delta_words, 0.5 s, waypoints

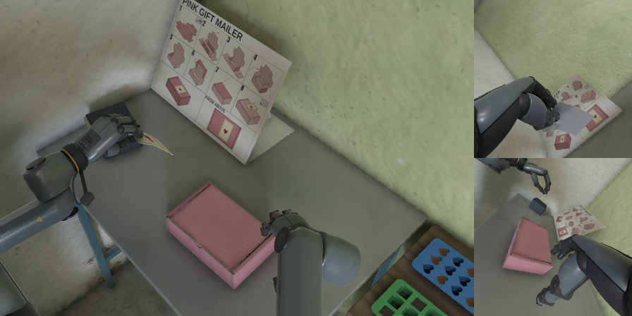R 84 887 524, -6 99 15, -38 -17 91, 83, tips 17 -3 124, 28 96 125, 6 97 125, -17 96 121. L -236 835 794, 49 60 63, -49 79 -36, 0, tips 17 -41 123, 24 -54 124, 6 -53 124, -13 -48 121. Base. Camera 1024, 0 75 66, 100 0 0

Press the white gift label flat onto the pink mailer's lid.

R right 0 close 1t500501500i500499500m500500500r500500500 L right 93 down 5 near 84 tipaway 1 ccw 4 tipright 1t501493498i500505499m500503499r500499500 B500500500
